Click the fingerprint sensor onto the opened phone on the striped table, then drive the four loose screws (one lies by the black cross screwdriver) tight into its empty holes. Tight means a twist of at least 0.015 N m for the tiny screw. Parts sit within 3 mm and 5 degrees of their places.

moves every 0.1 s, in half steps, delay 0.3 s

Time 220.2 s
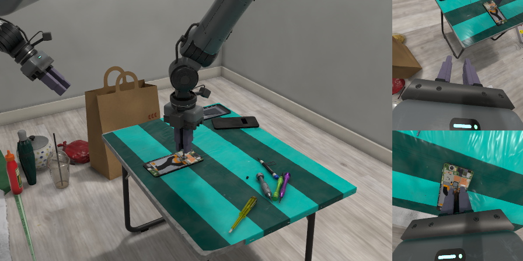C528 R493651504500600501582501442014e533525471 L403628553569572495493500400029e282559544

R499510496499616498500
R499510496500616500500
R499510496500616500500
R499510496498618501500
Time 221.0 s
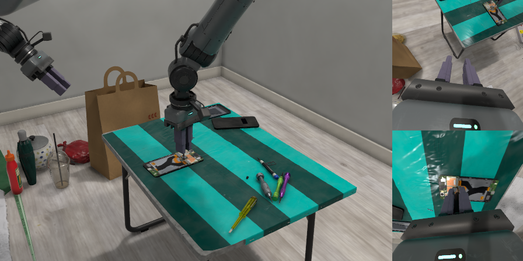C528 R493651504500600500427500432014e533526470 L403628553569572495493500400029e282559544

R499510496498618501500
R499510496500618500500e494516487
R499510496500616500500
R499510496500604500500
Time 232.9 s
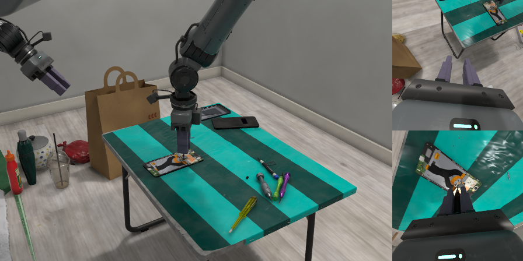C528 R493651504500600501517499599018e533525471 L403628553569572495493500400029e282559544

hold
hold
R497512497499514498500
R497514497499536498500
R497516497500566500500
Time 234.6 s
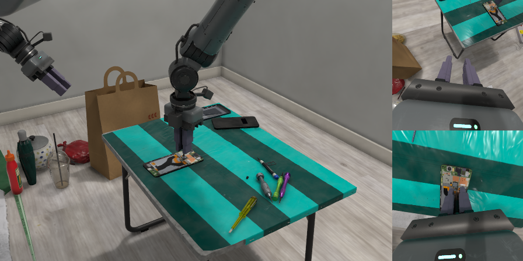C528 R493651504500600500575500433014e533526470 L403628553569572495493500400029e282559544

R499530496499616498500
R499530496499618498500
R499530496499618498500
R499530496500618500500e491530478
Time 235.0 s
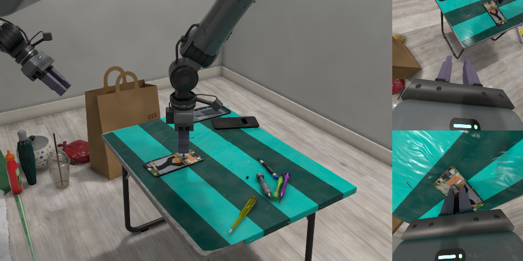C528 R493651504499600500496500400014e533526470 L403628553569572495493500400029e282559544

R501530496500618500500
R498530494500618500500
R498530494499618498500
R498530494499618498500
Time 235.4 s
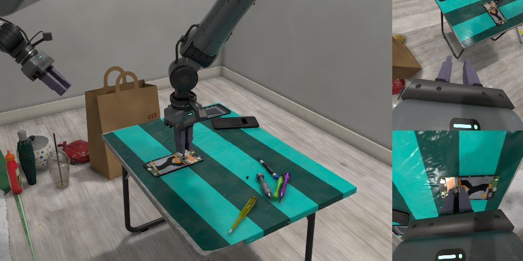C528 R493651504500600500420500440014e532527468 L403628553570572495493500400029e282559544

R498530494500616500500
R498530494500616500500
R498530494500618500500
R498530494500606500500
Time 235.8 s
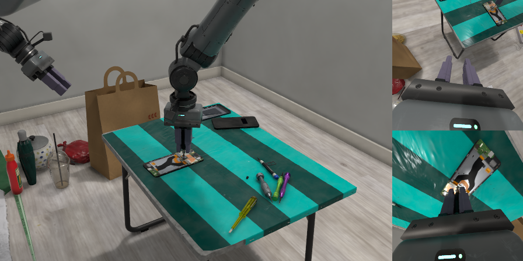C528 R493651504500600500403500524014e532528467 L403628553569572495493500400029e282559544

R498530494500582500500
R496530495499552498500
R496530495499522498500
R498524494500506500500
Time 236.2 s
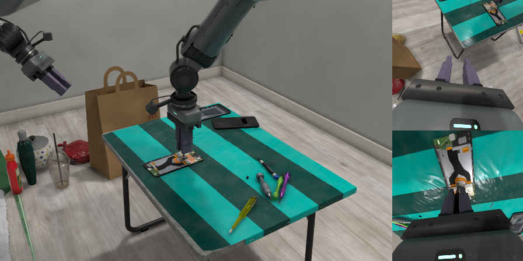C528 R494651504499600500451500587014e531528465 L403628553570572495493500400029e282559544

R498516494
R496506495
R496496495
R498492494
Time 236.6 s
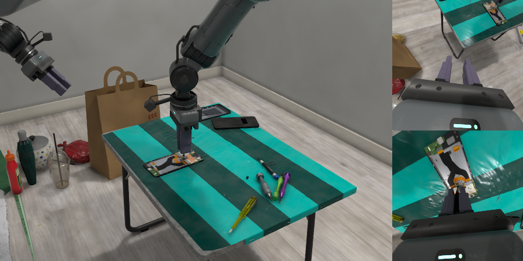C528 R494651504500600500465500594014e531529465 L403628553569572495493500400029e282559544

R502492499
hold
hold
hold
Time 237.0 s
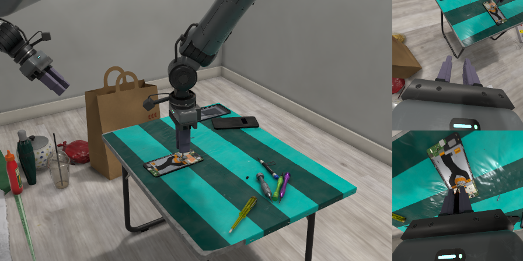C528 R493650504500600500465500594014e532527466 L402628553569572495493500400029e282559544

hold
hold
hold
R500500500500494500500
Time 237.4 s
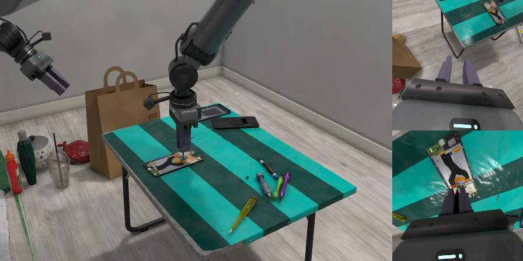C528 R493650504500600500465500594014e532526466 L402628553569572495493500400029e282559544

R498496499500486500500
R495494497500466500500
R492496494500444500500
R489498493500422500500
R489498493500408500500
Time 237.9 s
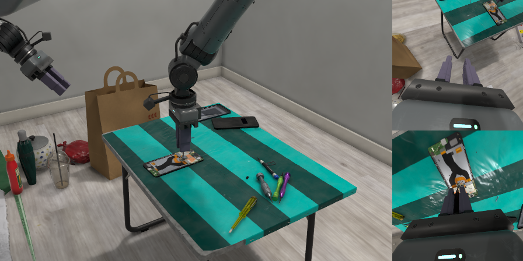C528 R493650504500600500460500592014e532526467 L402628553569572495493500400029e282559544

R489500491500400500500
R487500491500398500500
R487500491500398500500
R487500491500398500500
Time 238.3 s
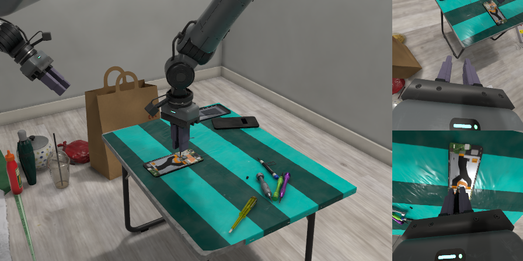C528 R491649502500600500417500556014e532525467 L402628553569572495493500400029e282559544

R487500491500398500500
R487500491500398500500
R486500490500398500500
R489500491500398500500
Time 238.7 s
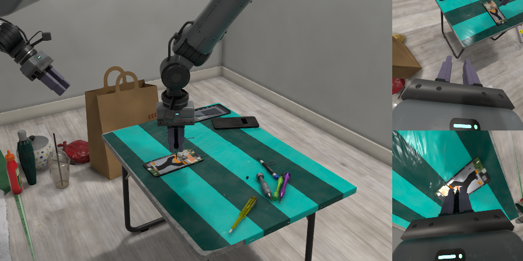C528 R488649500500600500402500482014e532525467 L402628553569572495493500400029e282559544

R489500491500398500500
R487498491500398500500
R487498491500398500500
R487500491500398500500
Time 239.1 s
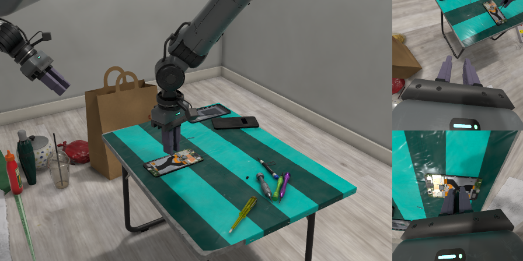C528 R485649498500600500443500417014e532526467 L402628553569572495493500400029e282559544

R487500491500398500500
R486500490500396500500
R487500491500396500500
R489500491500398500500
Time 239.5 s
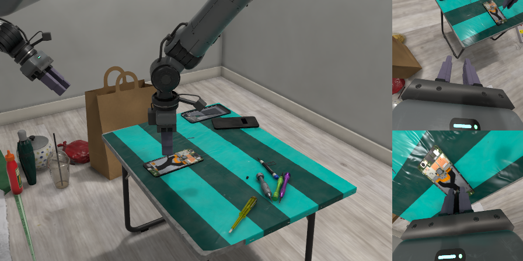C528 R482648496500600500518500402014e532526467 L402628553569572495493500400029e282559544

R489500491500398500500
R487498491501398502500
R487498491500398500500
R489500491500398500500
